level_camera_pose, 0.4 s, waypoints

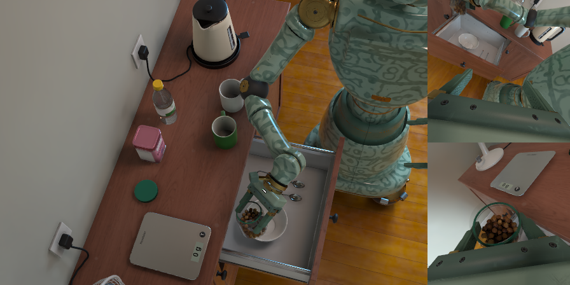R -35 1508 496, -59 55 -58, -56 23 79, 81. L 426 1371 656, -72 63 30, 16 -27 95, 110. Camera 1808, -8 89 45, 100 9 0
R491877374441555442444523579081 L606843414428563530516473595110

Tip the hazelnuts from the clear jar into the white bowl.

R509892370447549431450548572078
